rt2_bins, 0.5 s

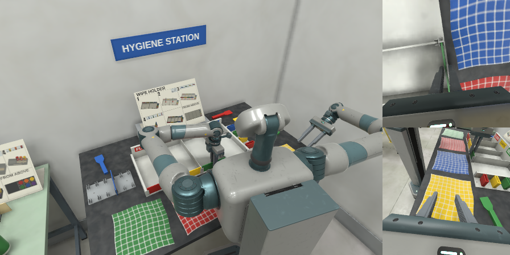R 377 -533 121, -13 76 -64, 99 17 0, 54. L 469 -13 28, 0 1 -100, -98 -18 0, 14. Base. Camera -376 334 982, 78 -20 -60, -28 -96 -4

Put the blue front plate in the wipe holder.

0 128 128 128 128 128 128 147 127 128 130 129 127 127 208 128 128 128
